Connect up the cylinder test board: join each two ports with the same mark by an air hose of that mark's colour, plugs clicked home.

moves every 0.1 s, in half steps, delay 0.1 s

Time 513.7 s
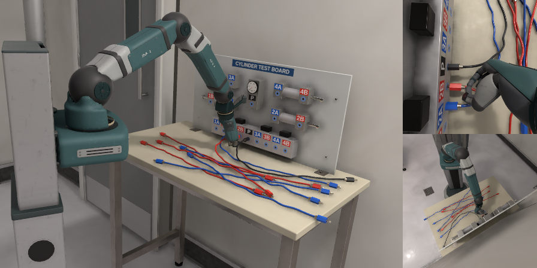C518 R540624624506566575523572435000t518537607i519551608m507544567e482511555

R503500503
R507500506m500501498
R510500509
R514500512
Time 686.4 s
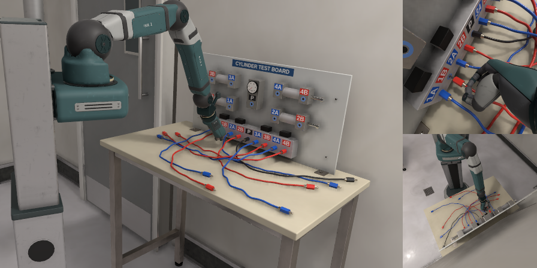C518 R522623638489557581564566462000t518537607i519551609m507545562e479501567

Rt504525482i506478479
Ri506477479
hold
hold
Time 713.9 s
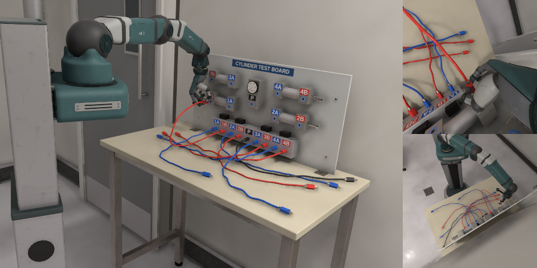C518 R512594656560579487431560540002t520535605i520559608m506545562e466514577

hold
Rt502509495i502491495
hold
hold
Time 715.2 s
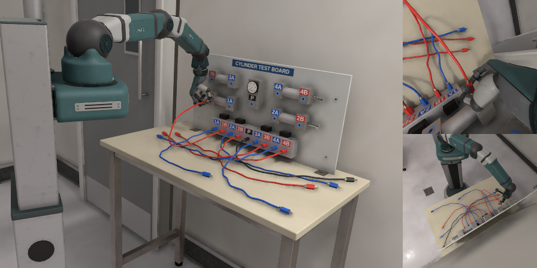C518 R513594657562578492431560542002t522535605i519558608m506545562e466510576

R504508507
R504508507502500500500
R504504507502500499500
R506500508502500499500t499510496i501490495
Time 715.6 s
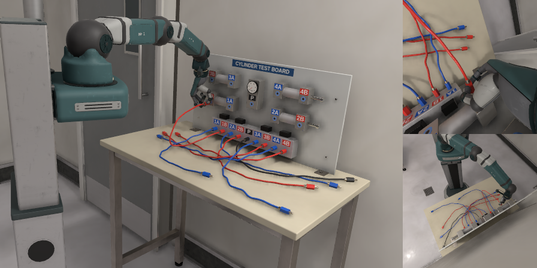C518 R513596659562578492431560542002t522535604i519558607m506545562e466515577

R509496506502500499500t499512495i502488493
R509494506t499514493i503486492
Rt499516492i504484490
Rt499518490i504481488
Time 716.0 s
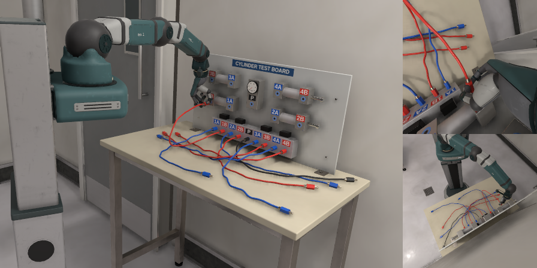C518 R513596659563577493432560542001t524536604i518558607m506545562e466515577

Rt499519488i505480486
hold
Rt498519489
hold
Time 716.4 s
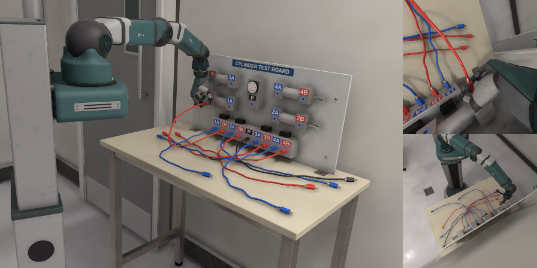C518 R513596659563577493432560542000t524537604i518559607m506545562e466516577

hold
hold
hold
hold
R492496490502500500500
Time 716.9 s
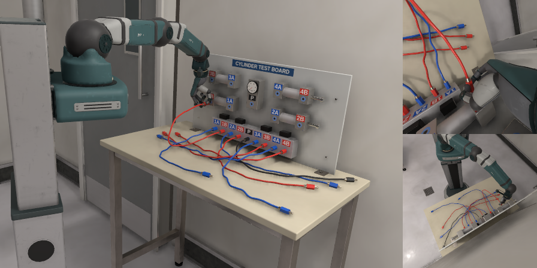C518 R513596659563577493432560542000t524537604i518559607m506545562e466516577

R474498473502498499500
R450500454500494500500
R429500445500492498500t498515491i504482488
R417504444502488499500t498514492i504483489
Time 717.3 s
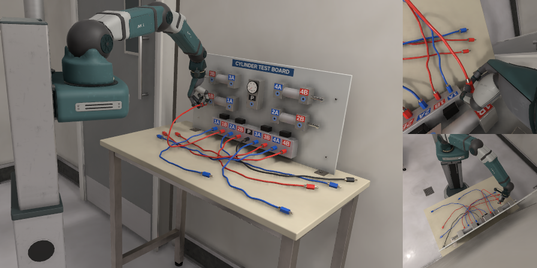C518 R509596655564577495431559541000t523537604i518559607m506545562e464500575

R410508446502486499500t498517490i504481487
R408510450502484499500t499519488i505479485
R404510455505482497500t499518489i505480486
R404514457505480497500t499514492i504483489m500500499
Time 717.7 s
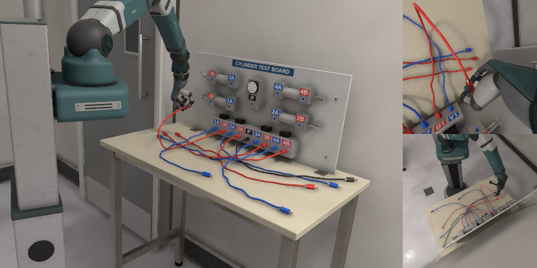C518 R491597644565576503428560536001t522536604i518559607m506545562e456482571

R403516461505480497500t498510495i503487492m500501498
R403522469505478497500t497506497i502490495
R402530479507476498500m501500500
R406542497507476498500t499508496m500499501
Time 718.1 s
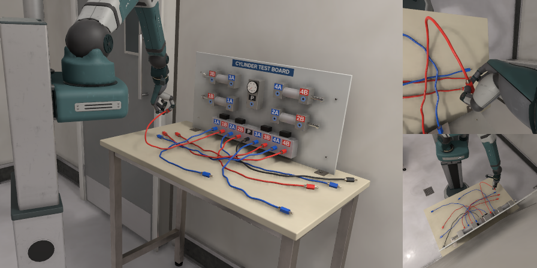C518 R471601636565574517425560527002t521535605i518558607m506546561e447474570

R412552513507478498500
R425562528507480498500
R435568535507482498500t500511495i502488493m500500501
R449572530504486499500t500513493i503486491
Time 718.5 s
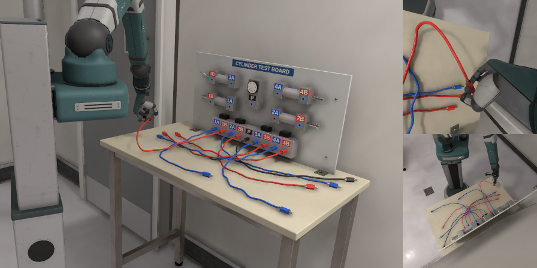C518 R453611638563571531423561518002t520535605i518559608m506545562e438480574

R461570523504490499500t501516491i504484489
R478560513502494499500t501518490i504482488
R488548505t502520489i505480486
R496526501t501519489
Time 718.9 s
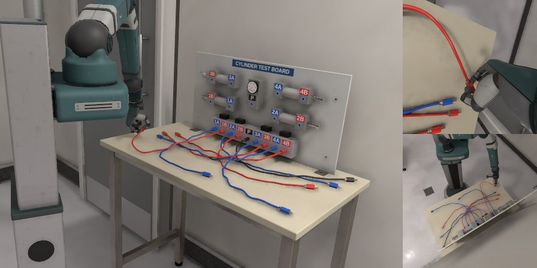C518 R446625644561570538422561513001t520535605i518559608m506545563e434493580

Rt501515492i504483489m500501499
R498500500t500511494i503487492m500501498
Rt499507497i502490495
Ri502490494m500499500
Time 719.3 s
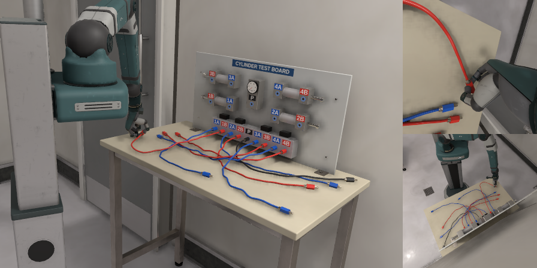C518 R445629644561570538422561513001t521536605i518559608m506546562e434496581

hold
hold
R496498501499492498500
R494496500497484495500
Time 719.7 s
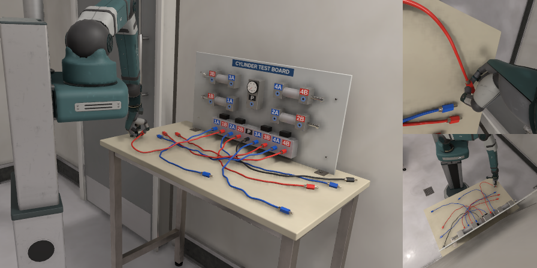C518 R445629644561570538422561513002t520535605i518559608m506545562e434496581

R491496502496478493500
R489496501494474490500
R487496503492470490500
R486496505492468490500
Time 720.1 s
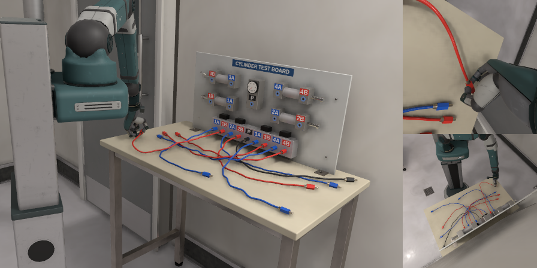C518 R444628645559568543424565502002t520535605i518559608m506545562e432496581

R486496505492466490500
R487498503492466490500
R487500503492468492500
R487502503492468492500
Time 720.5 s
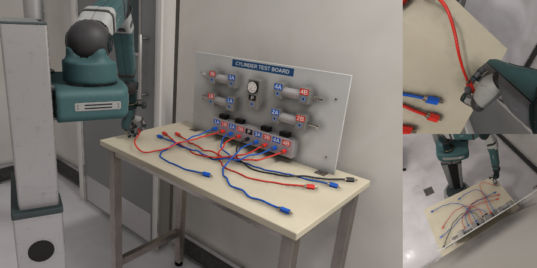C518 R440627646551566554432570478002t520535605i518559608m506545562e431496581

R489502503492470492500
R491502504494472492500
R491500502495478495500t501509496m500500501
R494500500497484497500
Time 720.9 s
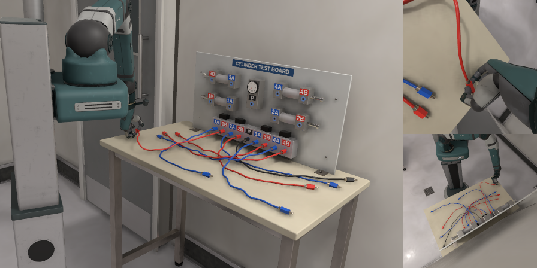C518 R438628647543567561443572460002t520535605i518559608m506545562e429497581

R496500501499492498500
hold
R500500500500500500500
hold
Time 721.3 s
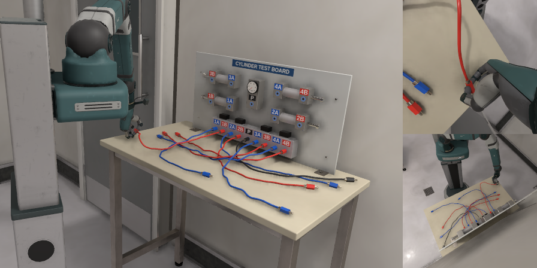C518 R436628647539567563447572455002t521535605i518558608m506545562e429497582

hold
hold
hold
Rt500504498i501495497
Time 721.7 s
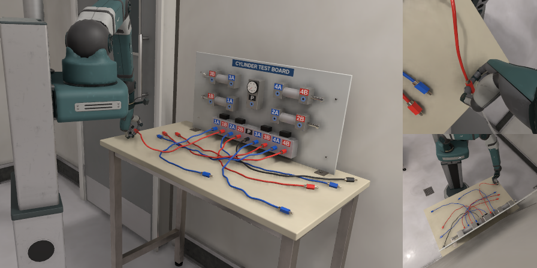C518 R436628647539567563447572455002t521535605i518558608m506545562e429497582

Rt500501500i500499500
Rt500498500i500502500
Rt500495502i499504500
Rt498489500i499511499m500499503
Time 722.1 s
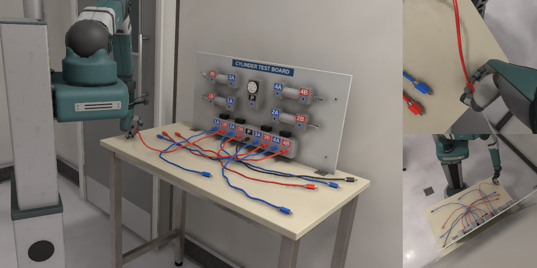C518 R436628647539567563447572455004t521533605i518561608m506545562e429497582

Rt497487502i498513499m500499507
Rt497492501i499509499m500498506
Rt498498500m500498505
Rm500499505
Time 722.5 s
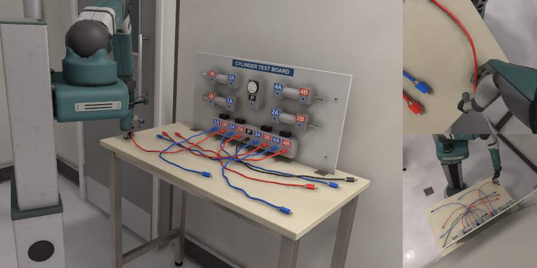C518 R436628647539567563447572455020t518521607i517570607m506543568e429497582

hold
Ri499503501m500501505
Rm500501505
Rm499502505
